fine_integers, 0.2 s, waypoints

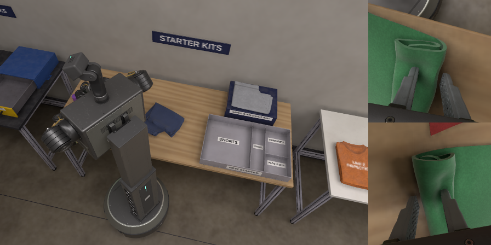R 538 -120 22, -18 -11 -98, -84 -50 21, 32. L 452 25 22, -18 -11 -98, 83 51 -21, 32. Base. Camera -761 376 1681, 36 -46 -81, -74 -67 5
53817,-11962,2235,25690,-14624,-1552,3223,45210,2525,2153,-14811,-26377,2773,3174,0,0,0

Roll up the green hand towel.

53562,-12131,2018,25700,-14638,-1552,2023,44955,2357,2038,-14813,-26376,2755,1974,-6,-1,-2
